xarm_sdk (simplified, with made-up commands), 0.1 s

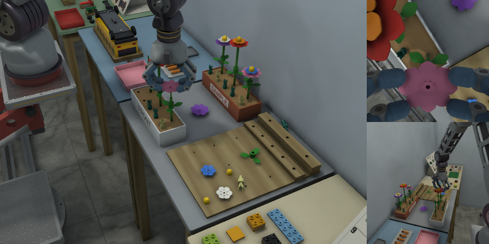R 602 -347 171, 0 0 -100, 86 -51 0, 39, tips 18 -28 130, 18 27 130, -18 27 130, -18 -27 130. Base. Camera 282 -1105 734, 33 69 -64, 90 -43 0
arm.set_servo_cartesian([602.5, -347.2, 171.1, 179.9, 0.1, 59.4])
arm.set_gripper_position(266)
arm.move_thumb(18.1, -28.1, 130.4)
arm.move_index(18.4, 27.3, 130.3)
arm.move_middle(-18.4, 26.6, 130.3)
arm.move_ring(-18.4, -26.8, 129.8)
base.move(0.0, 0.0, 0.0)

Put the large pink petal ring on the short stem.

arm.set_servo_cartesian([602.4, -347.8, 165.2, 179.9, 0.0, 59.3])
arm.set_gripper_position(167)
arm.move_thumb(18.1, -24.9, 129.1)
arm.move_index(18.4, 21.9, 129.0)
arm.move_middle(-18.4, 22.7, 129.0)
arm.move_ring(-18.4, -23.2, 128.7)
